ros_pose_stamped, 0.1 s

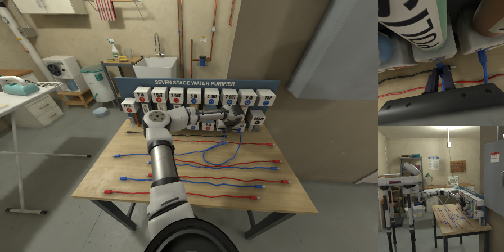R 840 -189 57, 42 0 -91, 0 -100 0, 13. Base. Camera 254 4 591, 76 3 -65, 5 -100 0
pose: {position: {x: 0.8396, y: -0.1885, z: 0.0573}, orientation: {x: 0.977, y: -0.002, z: 0.215, w: 0.000}}
gripper: {position: 0.0130}
base: {forward: 0.0000, left: 0.0000, turn_left: 0.000}

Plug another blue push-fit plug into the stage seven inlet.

pose: {position: {x: 0.8511, y: -0.1869, z: 0.0571}, orientation: {x: 0.974, y: -0.003, z: 0.225, w: 0.003}}
gripper: {position: 0.0001}
base: {forward: -0.0002, left: 0.0000, turn_left: 0.000}
